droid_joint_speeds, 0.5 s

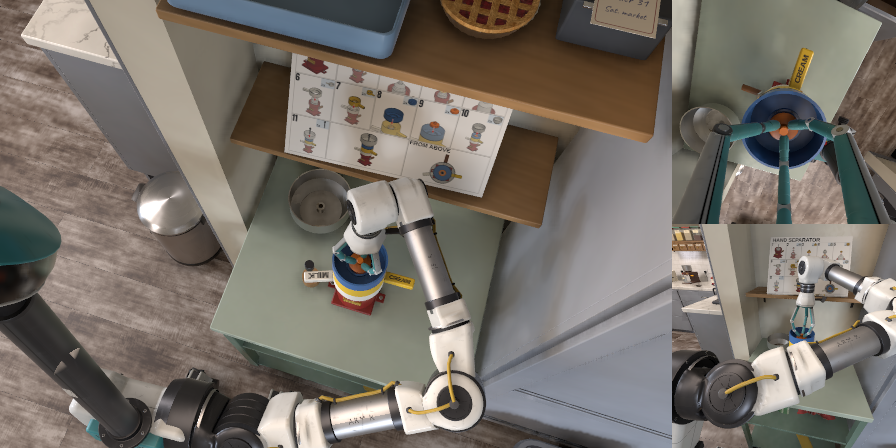R joints 145 68 -115 101 -71 102 46, 491 -337 257, -2 2 -100, -97 24 2, 15, tips 0 -14 199, 11 7 199, -13 8 199. Torso joints 193. Base. Camera 84 -379 1474, 37 9 -93, 23 -97 0

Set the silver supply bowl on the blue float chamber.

[0.06, -0.07, 0.07, -0.11, 0.07, 0.13, -0.02, 0.79, 0.000, -0.022, 0.000, 0.019, 0.010, 0.001, -0.016, 0.010, 0.001, 0.000, 0.000, 0.000, 0.000]
